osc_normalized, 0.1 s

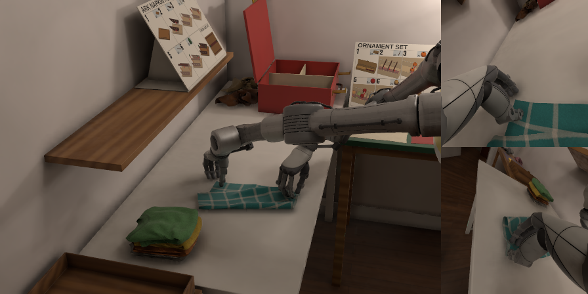R 515 -81 15, 2 2 -100, 57 82 3, 16, tips 17 38 132, 24 69 134, 6 71 134, -11 69 131. L 780 -103 17, 2 -2 -100, -62 79 -3, 39, tips 14 -23 134, 25 -79 136, 7 -78 135, -11 -79 132. Base. Camera 298 1317 888, 28 -85 -45, -95 -30 -4

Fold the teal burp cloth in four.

[0.000, 0.000, 0.000, 0.000, 0.000, 0.000, 0.66, 0.000, -0.006, 0.000, 0.002, 0.007, 0.008, 0.000, 0.001, 0.007, 0.000, 0.000, 0.000, 0.000, 0.000, 0.000, 0.000, 0.000, 0.000, 0.23, 0.000, 0.000, 0.000, 0.000, 0.000, 0.000, 0.000, 0.000, 0.000, 0.000, 0.007, 0.000, 0.000, 0.000, 0.000]
